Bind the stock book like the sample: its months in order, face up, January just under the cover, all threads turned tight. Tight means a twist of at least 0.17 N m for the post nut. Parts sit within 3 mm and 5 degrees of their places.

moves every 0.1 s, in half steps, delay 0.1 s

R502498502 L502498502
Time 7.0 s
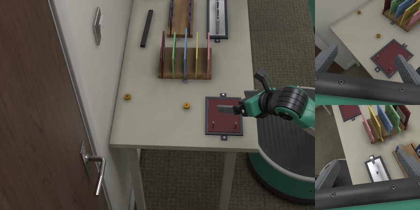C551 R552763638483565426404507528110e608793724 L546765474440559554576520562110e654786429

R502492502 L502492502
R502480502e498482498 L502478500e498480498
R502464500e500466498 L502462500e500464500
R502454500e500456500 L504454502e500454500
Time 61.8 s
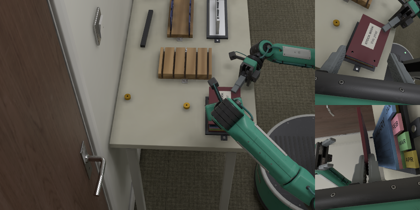C551 R555812522444515419501599517005e673834582 L541788488505570572598481512080e607794405

L500500504498500500460
R500498502 L491510517492496500460
R500502504500498500500 L480520531484492499460
R500506504 L468532544474488497478
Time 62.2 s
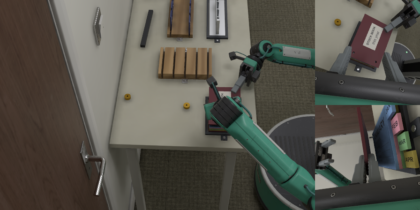C551 R555812522444515419501599517005e673834582 L540790490503572569597482514049e606794406

R502508502 L461538552468486496500
R502508500 L459540556466486496500
R502508502 L457540557464486496500e428498568
R502506502 L457540555464486498500
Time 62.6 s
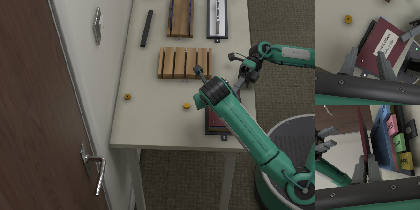C551 R555814522445515418501598517005e673834583 L531799501500587550595484528037e593793415

R502504502 L459538554466486498500
L461536554466484498500e434468564
R504500500 L461538556466484498500e434458564
L461540554466486498500e434452568
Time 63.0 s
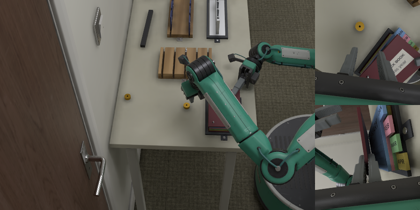C551 R555816522444515418501598517005e674834583 L521808513499597525590491542037e578790430

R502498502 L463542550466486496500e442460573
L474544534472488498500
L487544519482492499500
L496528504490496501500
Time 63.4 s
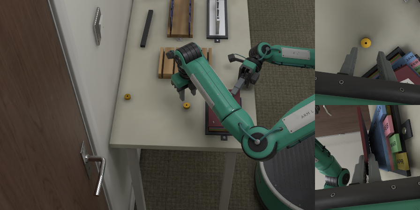C551 R555816522445515418502598517005e674834583 L514818522500600502586499551037e566782445

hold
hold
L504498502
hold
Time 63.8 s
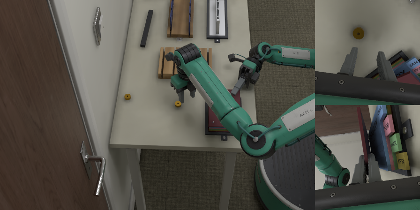C551 R555816522445515418501598517005e674834583 L514821522500600499585500552037e566782448

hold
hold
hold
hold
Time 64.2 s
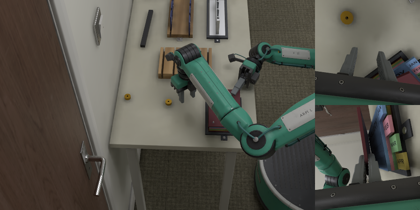C551 R555816522445515418502598517005e674834583 L514821522500600500585500552037e566782448

R502498500500500500510 L490494505500494500500
R502498500500500500513 L476488507500486500500
L463484512500478500500
R502498502500500500508 L453482517500472500500
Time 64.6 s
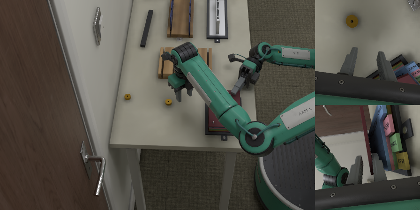C551 R555816522445515418502598517018e674834583 L510819523500600500581500558037e565782449

L451482517500470500500
R502498506 L457490514500470500500
R503498524 L471508510500476502500
R505498548 L486524505500484502500
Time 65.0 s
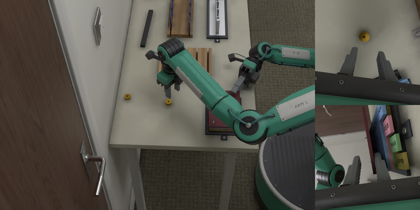C551 R555816523445516418502598518026e674834583 L500817526501600500567500575037e561778458

R508496566e504504540 L498520502500492502500
R510486574500500502534
R518452561502500500500
R521422545508498494500
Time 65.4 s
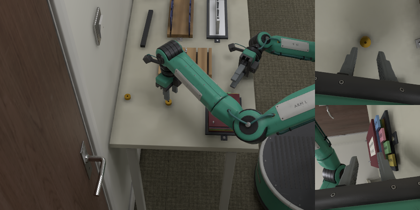C551 R557813537445516418501598518047e675835592 L499821527500600500563500578037e561779459

R512428535517496487500
R500450536525496483500
R494462538529494478500
R494466540531494478500
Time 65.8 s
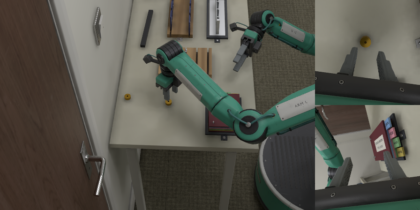C551 R558799547451537421513593535060e658837600 L499821527500600500563500578037e561779459

R494466540531494478500
R496466538529494478500
R496470532525496483500e395476548
R497478524519498487500e417474557
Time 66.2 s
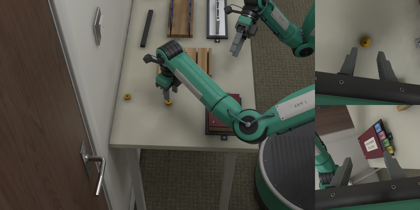C551 R557793554459558429524582553060e639835607 L499821527500600500563500578037e561779459

R501488514512498491500e452482541
hold
hold
hold
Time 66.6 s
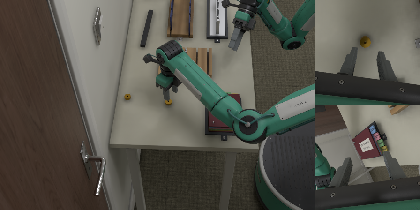C551 R557791557463565433527576559060e628831615 L499821527500600500563500578037e561779459

hold
hold
L492518500
L484540499
L488550499
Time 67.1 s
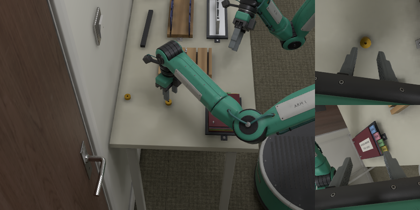C551 R557791557463565433527576559060e628831615 L498822527500600500563500578037e561779460

L496548500
R502498500 L500530500
L502508500
hold
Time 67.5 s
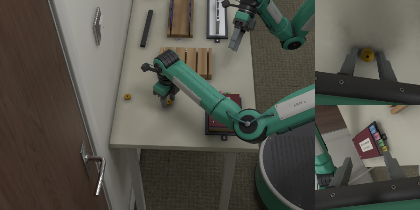C551 R557791557463565433527576559060e628831615 L496832527500600500563500578037e562782462

L502498500500500500492
hold
hold
hold
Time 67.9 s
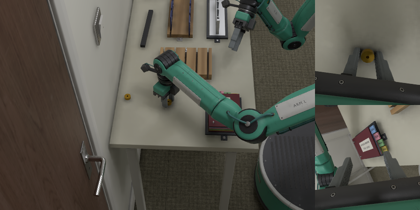C551 R557791557463565433527576559060e628831615 L496832527500600500563500578029e562782462

L502496500500500500488
hold
hold
hold
L504494498
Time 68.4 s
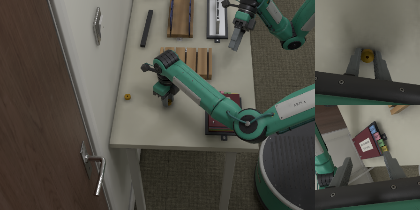C551 R557791557463565433527576559060e628831615 L496832527500600500563500578024e562782462

L506470496500498500490e500498498
L514448491500494500500
L540446472500482500500
L567454448500468500500
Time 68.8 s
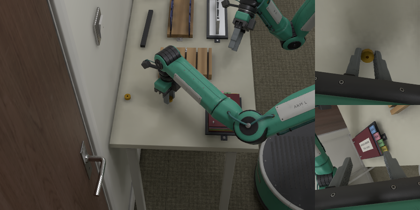C551 R557791557463564433527576559060e628831615 L500823524500600500558501582024e563782457

L581464437500462500500e527502408
L583468437500462500500e522474397
L585472437500462498500e522458395
L585472437502462496500e528462402
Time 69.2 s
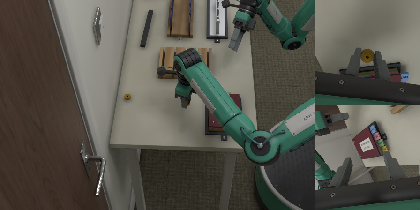C551 R557791557463565433527576559060e628831615 L515817512499600500536501593024e567780441

L585472437502460498500e535474414
L581476439500462498500e537468418
L565488452500468498500e533476438
L544500467500470498500e526494462
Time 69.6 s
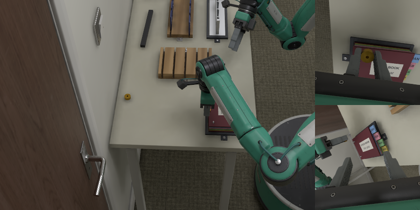C551 R557791557463565433527576559060e628831615 L532812499499600500508500600024e575773420

L525506485500450498500e515508485
L510502495500430498500
L502498500500450500500
hold
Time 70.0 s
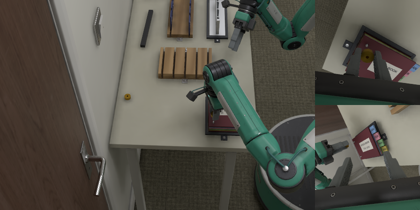C551 R557791557463565433527576559060e628831615 L536813496501600500470500595024e579774415

L502498502500498500500
hold
R498500500500500502478 L502502502
R476504493506498504500e474484534 L500518500
R449510487514496505500e448472543 L500534498
